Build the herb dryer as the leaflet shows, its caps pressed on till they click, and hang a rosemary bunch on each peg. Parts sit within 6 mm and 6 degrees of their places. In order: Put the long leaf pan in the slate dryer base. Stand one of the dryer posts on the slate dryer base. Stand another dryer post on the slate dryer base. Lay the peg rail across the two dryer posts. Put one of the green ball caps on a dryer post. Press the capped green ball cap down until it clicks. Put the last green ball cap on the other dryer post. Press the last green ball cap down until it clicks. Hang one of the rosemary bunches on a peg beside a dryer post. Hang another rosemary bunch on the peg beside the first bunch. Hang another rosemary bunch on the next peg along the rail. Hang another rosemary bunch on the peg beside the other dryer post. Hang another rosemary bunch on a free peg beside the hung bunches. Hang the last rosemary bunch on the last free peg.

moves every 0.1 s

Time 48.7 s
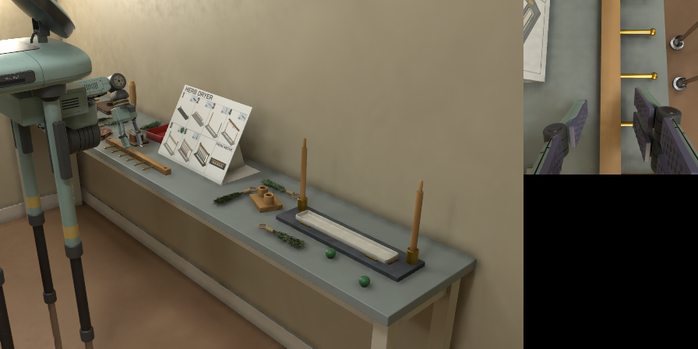C523 R369707811528591468425500433046e292653762

R506520493
R505517494500500500500
R503511496
hold
R500500500
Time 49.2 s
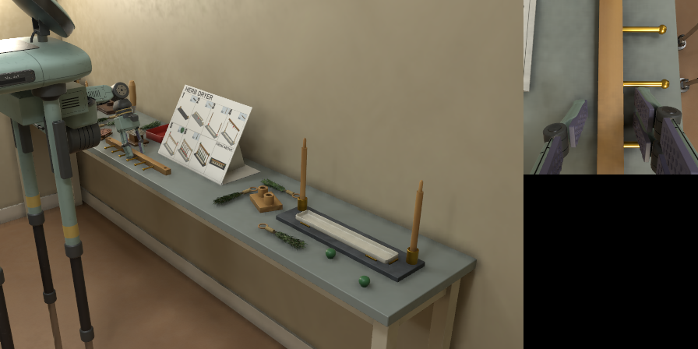C523 R372716808528591468425500433046e292656762

R500499500500500500470
hold
R500500500
hold
hold
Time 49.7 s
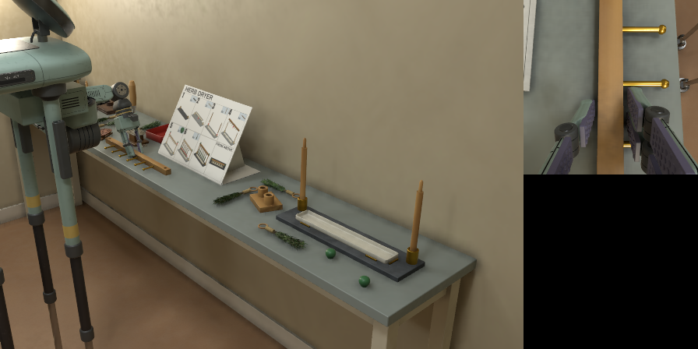C523 R372716808528591468425500433028e292656762

hold
hold
hold
hold
R500500500500500500490
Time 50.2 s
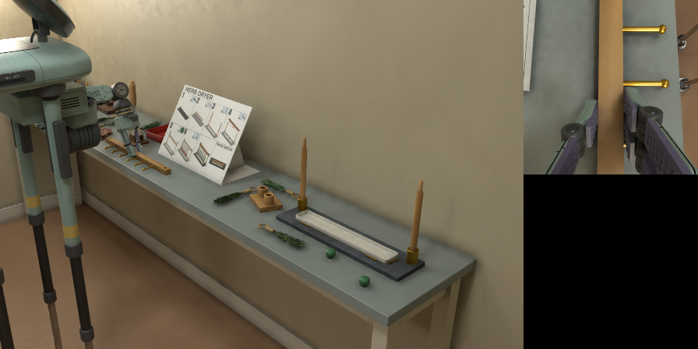C523 R372716808528591468425500433024e292656762

hold
hold
hold
hold
R500487500
R501474500
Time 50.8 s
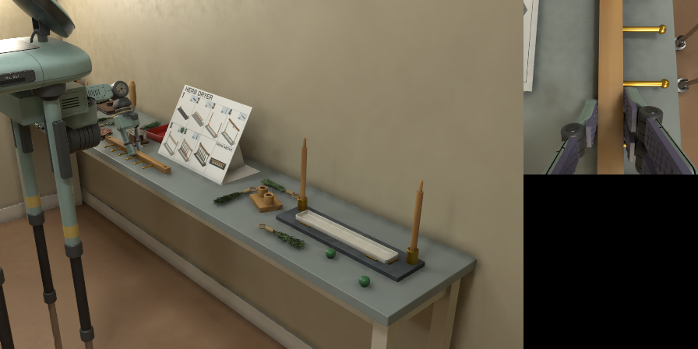C523 R372713808528591468425500433024e292655762

R504467496
R509469491
R521471479500499500500
R533471469500499501500
R542472459
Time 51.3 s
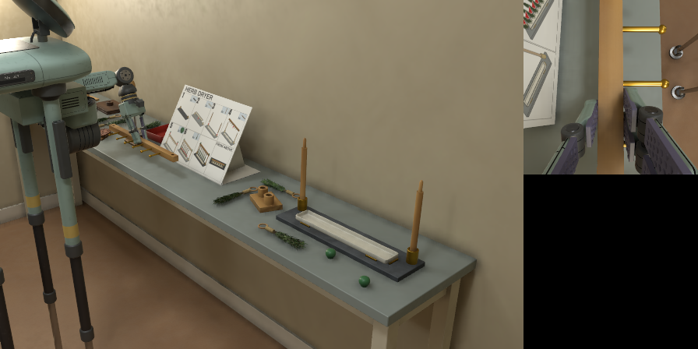C523 R382697798527591470426499432024e293647762

R545474457499500501500e514478507
R547475456499499500500
R548476455
R547476456
R548476456
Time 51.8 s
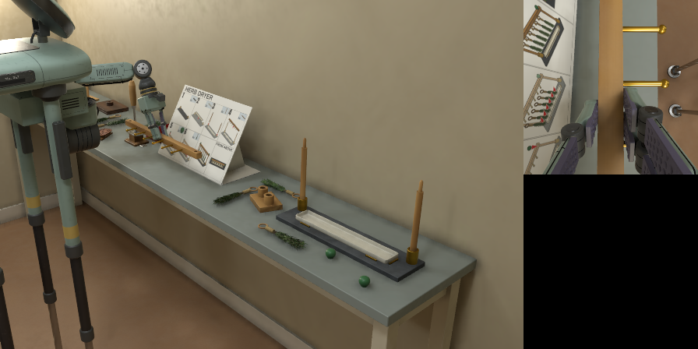C523 R406685776527591469427498432024e302636767

R549476457499501500500e534477514
R548477458e539476513
R548476458e542483514
R550476457500501499500e546493517
R549476458500502499500e551497517
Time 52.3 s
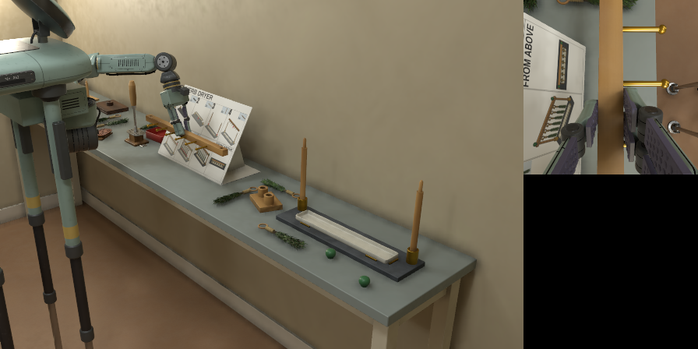C523 R428675756526592469426498432024e323627774

R550476458e555501516
R550475458500501498500e558500512
R548476459500501498500e559500507
R547476457e561498502
R547477458499501499500e562499498
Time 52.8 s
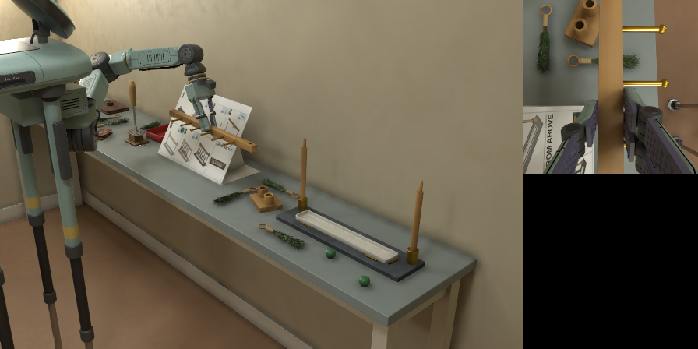C523 R456661732526591469425499434024e353625779

R547477457e564499493
R547477456e564498487
R546478456e564501482
R546477455500500498500e562499477
R546478455500499498500e561502472
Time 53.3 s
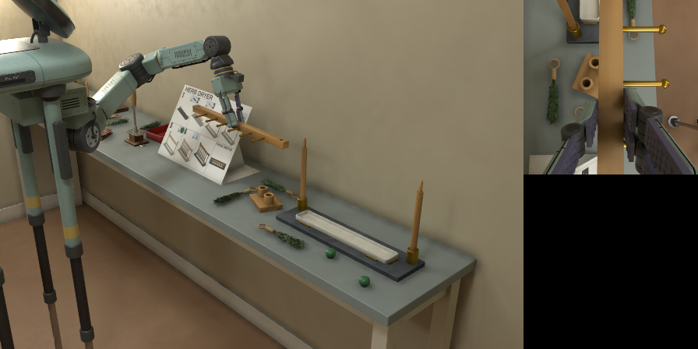C523 R481650709526591468425499434024e387625772

R545477455e557498466
R539480459500498499500e547495465
R534482464e541499467
R520490480e524504481
R507496494e509504494
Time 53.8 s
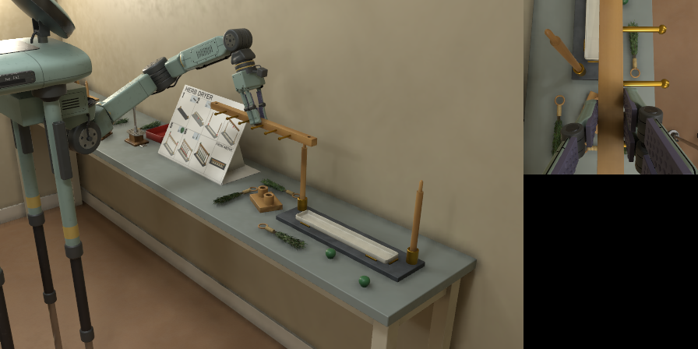C523 R497642693527591469426499433024e411624756

hold
R499499501500500499500
hold
hold
hold
B500498500
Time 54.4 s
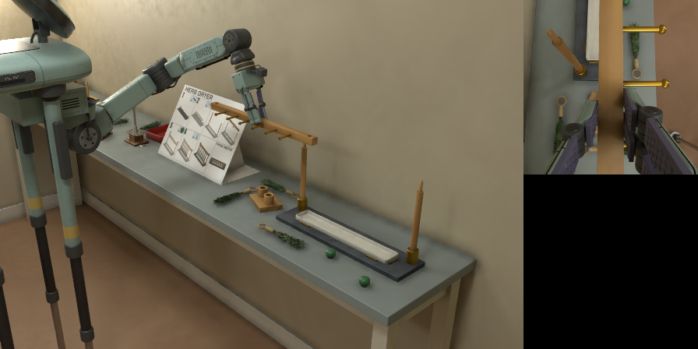C523 R497642693528591469426500433024e410625756

B500495500
B500491500
B500487500
B500483500
B500479499
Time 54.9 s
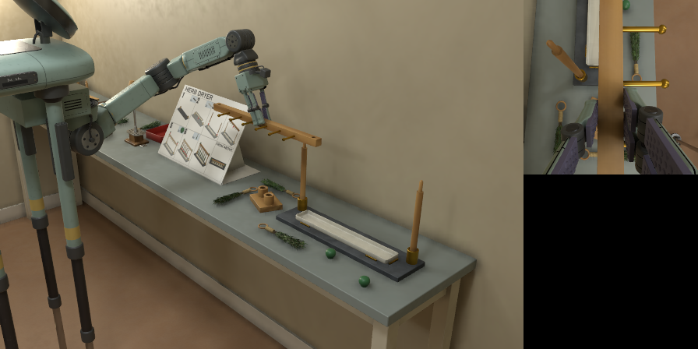C523 R500642689528591469426500433024e414625753

B500476499
B500474500
B500471500
B500467500
B500465499
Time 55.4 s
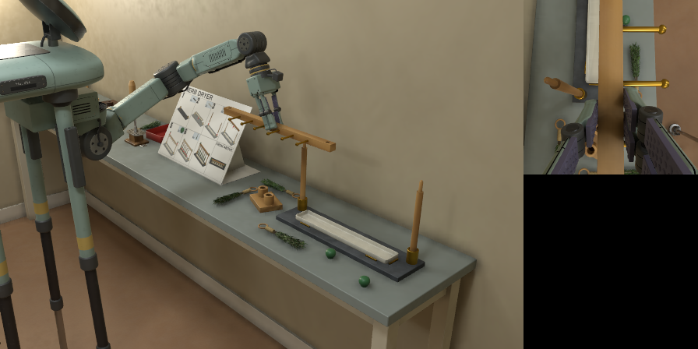C523 R510642679528591469426500433024e424625742

B500462499
B500459499
B500458500
B500457500
B500456499
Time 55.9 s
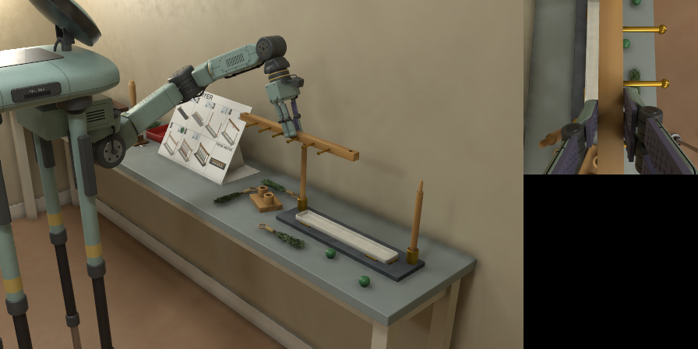C523 R524642663528591469426500433024e438625726

B499454499
B499453499
B500453499
B500453499
B500453500
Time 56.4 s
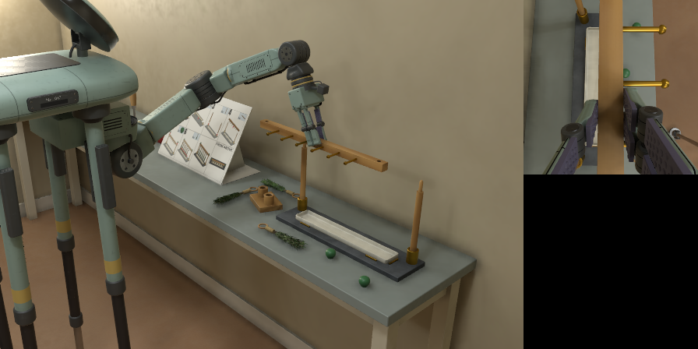C523 R540642644528591469425500433024e454625708

B500453500
B500454499
B500455499
B500457499
B500459500
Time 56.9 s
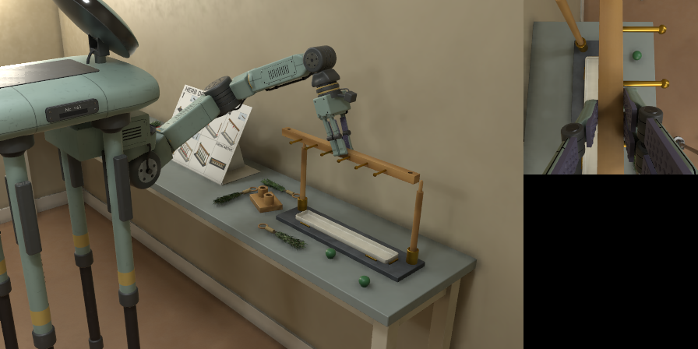C523 R556642626528591469425500433024e470625690

B500461500
B500463500
B500466499
B500468499
B500471499
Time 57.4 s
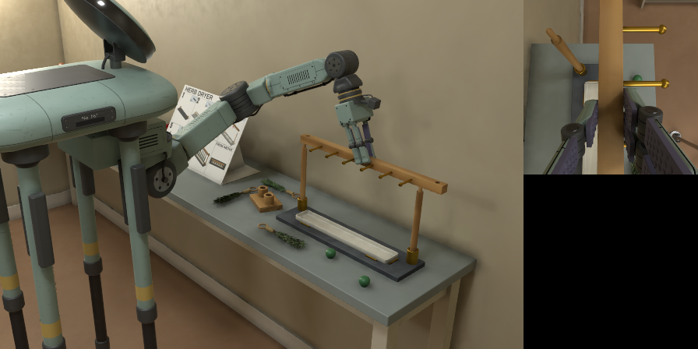C523 R568642613528591469425500434024e483625676

B500474500
B500478500
B500482500
B500485499
B500488500
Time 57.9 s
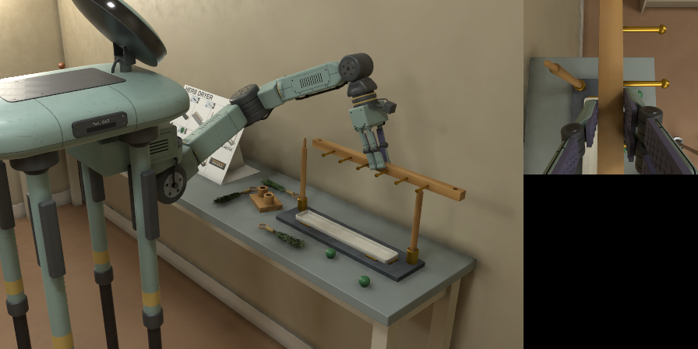C523 R576642604528591469425500434024e491625668

B500491500
hold
hold
hold
R496500517
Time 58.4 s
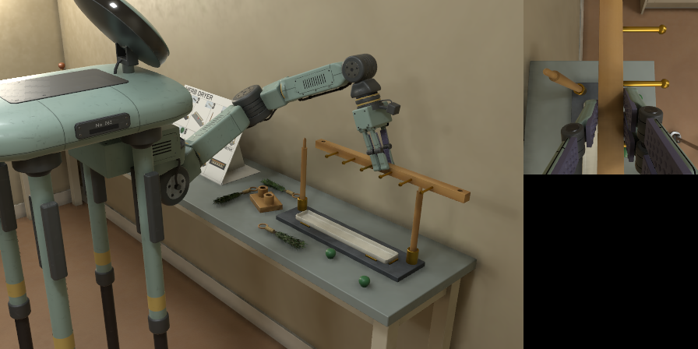C523 R578642602528591469425500434024e492625666

R492501534
R489502549
R488503555
R488503556
R488504557
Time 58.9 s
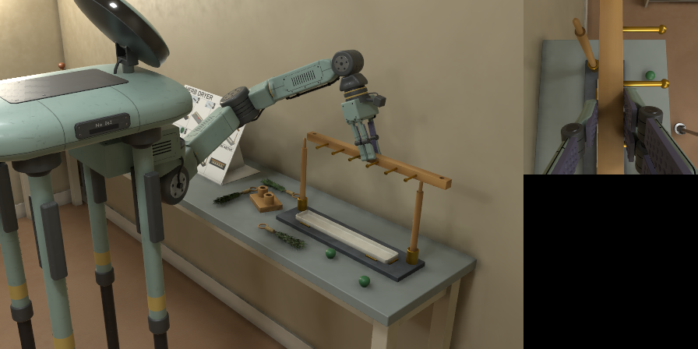C523 R572643625528591468425500434024e481629677

R488503554
R489504550
R492507536
R496511521500499500500
R498514508
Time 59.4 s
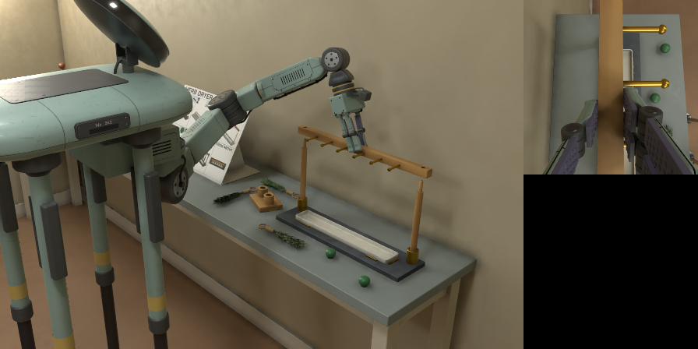C523 R568647646528590468425500434024e472634684

R499515502
R500516499
R500516499
R500517500
R500515500
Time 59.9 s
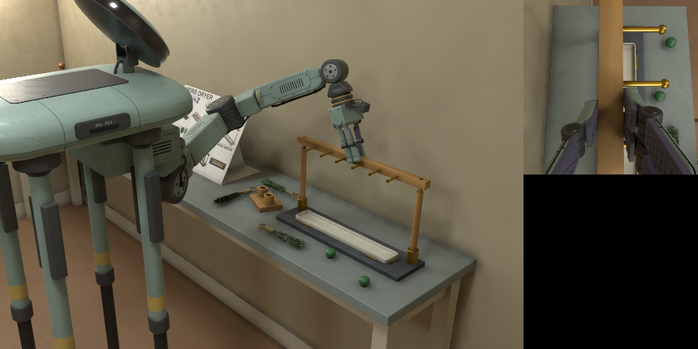C523 R568656647528591468426500433024e471638686

R500509500
hold
hold
hold
hold
R500500500500500500518
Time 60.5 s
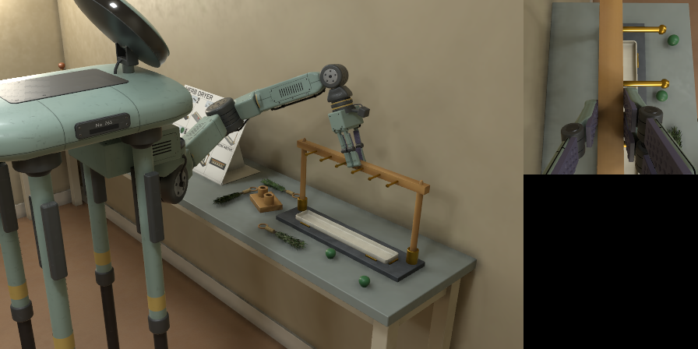C523 R568658647528591468426500433024e470640687

hold
hold
hold
hold
hold
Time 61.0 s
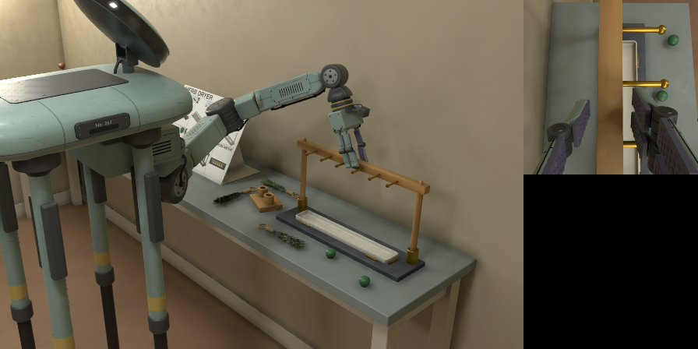C523 R568658647528591468426500433042e470640687

R498494502
R494484506
R492476508
R491474507
R492480498501498499500
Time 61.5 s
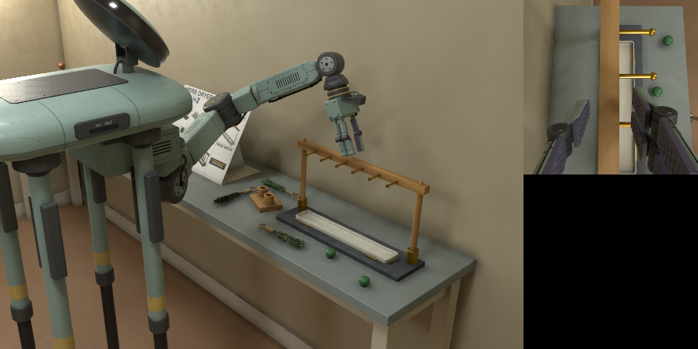C523 R564649650529591469426500433042e469636686

R491486485503496498500
R490494468505494497503
R489500454506491497500
R490507445505490496503
R491513441505489496500e505484492
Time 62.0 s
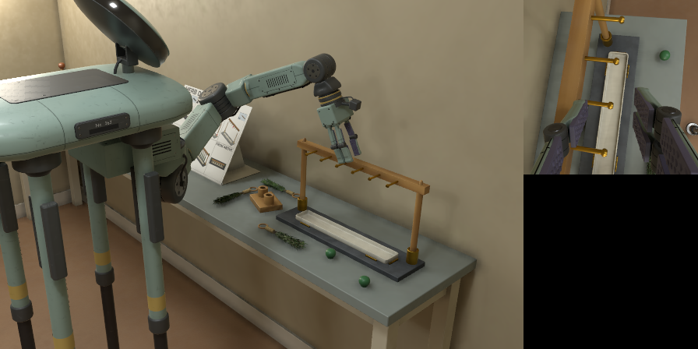C523 R559648629538591481436511424046e466628685

R492520442504489497500e511485489
R494527444502489498500e521494487
R498535451500489500504e530508488
R503543457498489502500e533510486
R507547462497490504500e532509484
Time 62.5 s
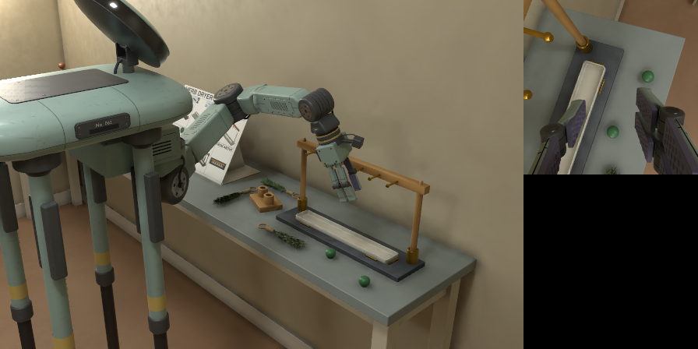C523 R559666603540591492453513413050e477627679

R510550465496490505500e532511483
R511551468496491506500e533516482
R512551468496491506500
R510546471496491506500
R508539475496492506500
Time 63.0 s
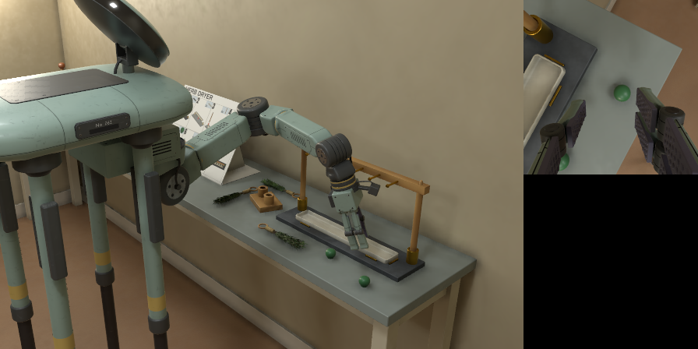C523 R564691586532594492467503406050e494634669

R505527483497495504500
R503512493
hold
R500499501500500500500
hold
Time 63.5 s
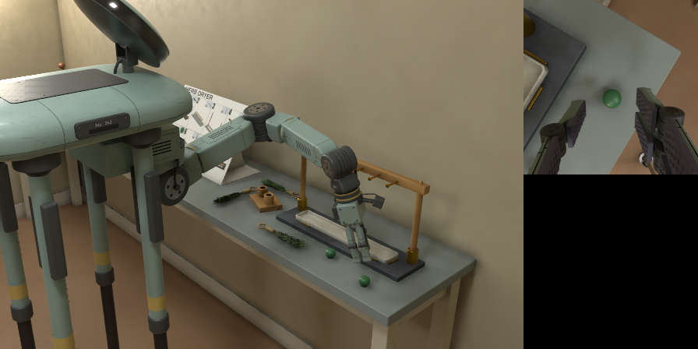C523 R565696584530595491470500405050e498637666

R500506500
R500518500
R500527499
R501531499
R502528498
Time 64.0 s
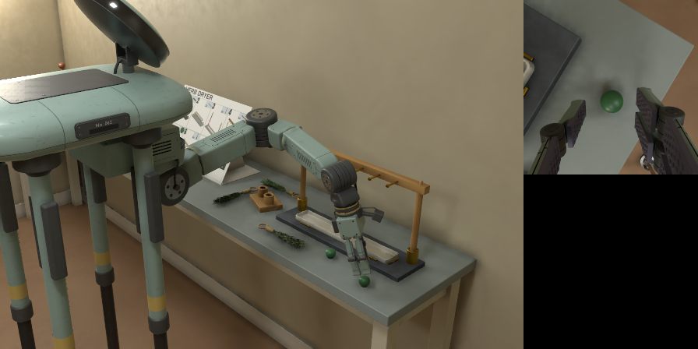C523 R566707583529595491470500405050e500641666

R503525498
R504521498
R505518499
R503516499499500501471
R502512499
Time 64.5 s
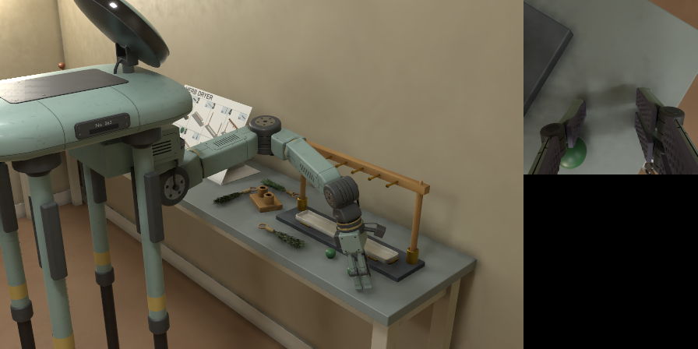C523 R568716583529595491470500405048e502647664

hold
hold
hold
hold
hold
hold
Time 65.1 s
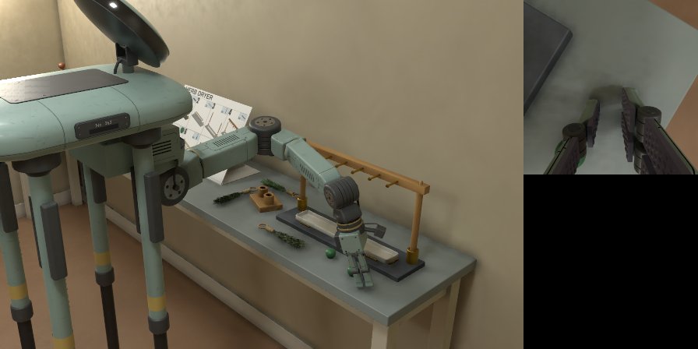C523 R567716583529595490470499405022e502647665

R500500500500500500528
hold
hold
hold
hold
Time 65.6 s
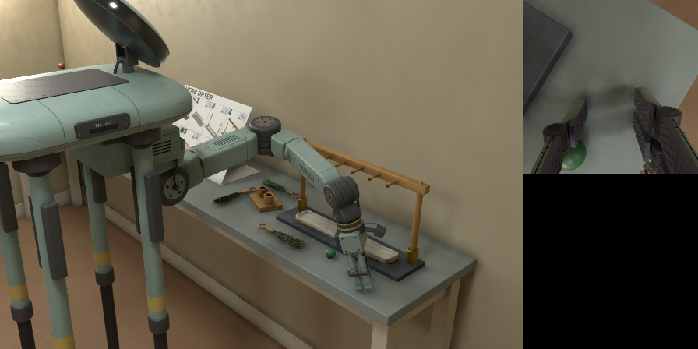C523 R567716583529595490470499405050e502647665

hold
R498493501
R494481502
R491472504
R490470507
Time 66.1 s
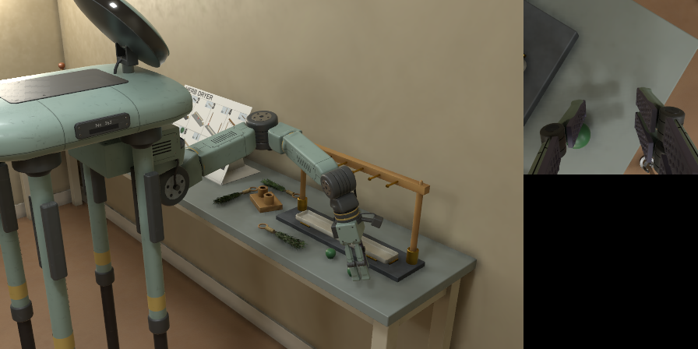C523 R565708584529595490470500405050e500643666

R490473512
R490478519500500500500
R489481525
R489482527
R491486520
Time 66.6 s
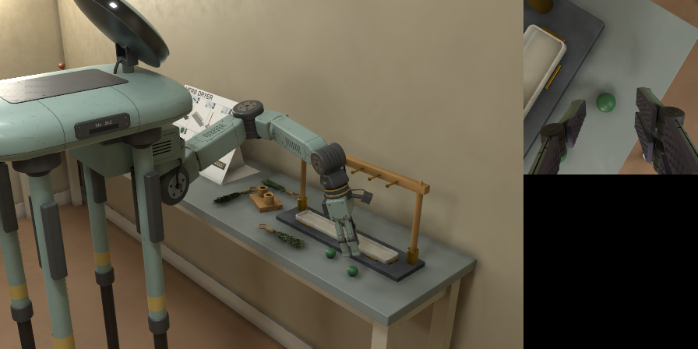C523 R559697595530595490470500405050e490638674

R496493510
hold
hold
R500500500
R500506500
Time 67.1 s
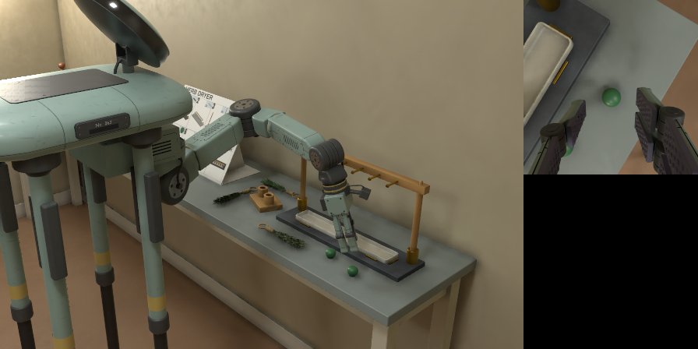C523 R559696596530595490470500405050e488637675

R500518500501500500500
R501528499
R502531498
R503529498
R504525498500501500500
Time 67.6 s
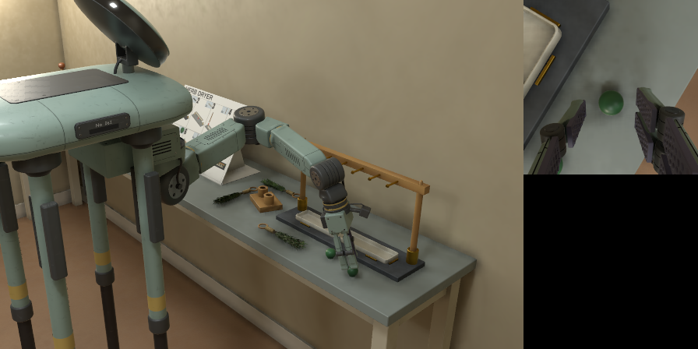C523 R560710595529595491470500405050e490643675

R505521499
R505518499500500500500
R503513499
hold
R500501500
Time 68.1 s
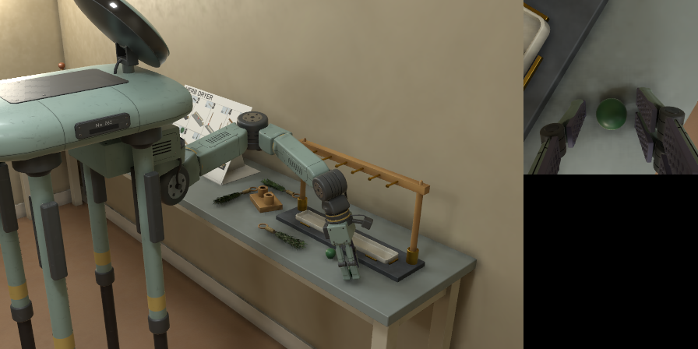C523 R561716595529595491470500405050e492647674

hold
R500500500500500500472
hold
hold
hold
hold
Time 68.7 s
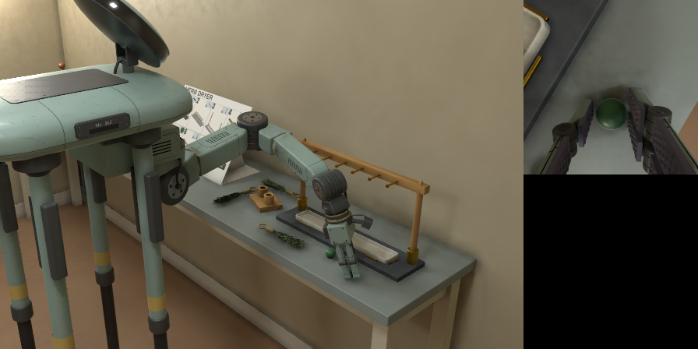C523 R561716595529595491470500405031e492647674

hold
hold
hold
hold
R500500500500500500490
hold
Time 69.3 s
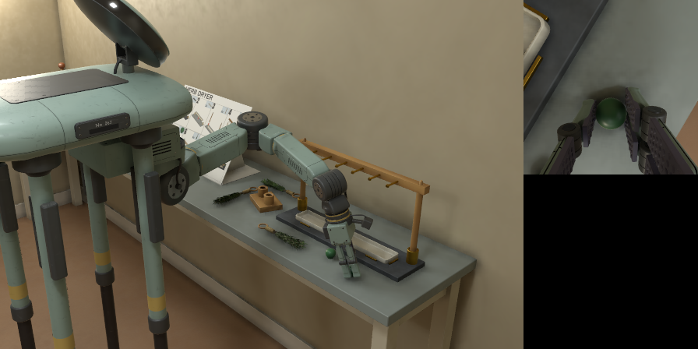C523 R561716595529595491470500405028e492647674

hold
hold
hold
R500488500
R501475500
R503465499
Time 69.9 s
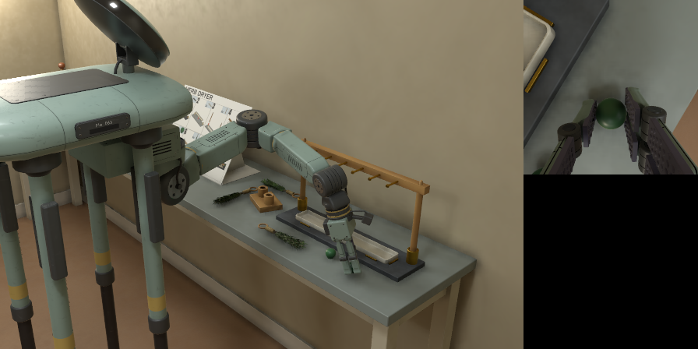C523 R561712595529595491470500405028e492644674

R506461497500499499500
R514454495500499496500
R521447493500498494500
R526444493500497493500
R528444493500497494500
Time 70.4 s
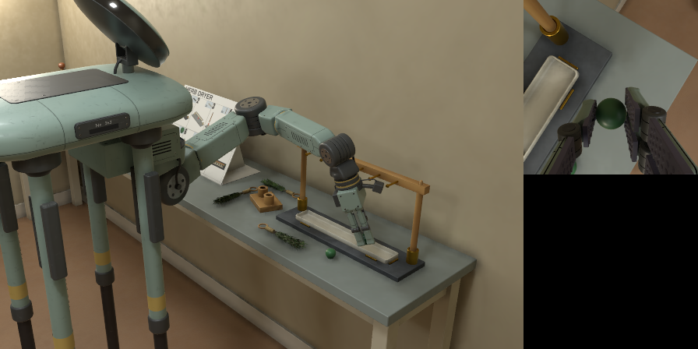C523 R569687592536593492472502404028e493633670

R528442494500497496500
R527443498500497497500e510481480
R529443505500496499500e514492480
R530447513500496502500e516496479
R531456523500495505500e514493478
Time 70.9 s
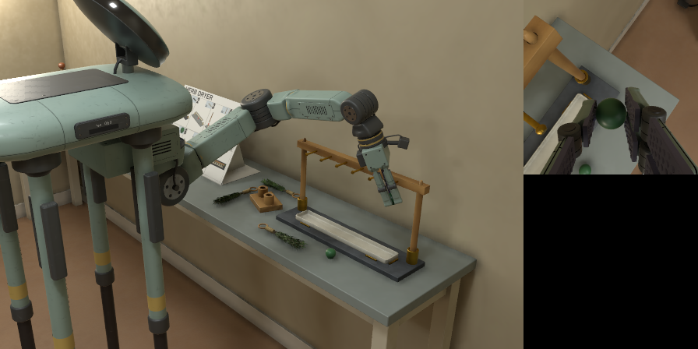C523 R584658593538592494478503402028e499626659

R533462532500495506500
R530474533500495506500
R524484530500496505500
R513494517
R505498507
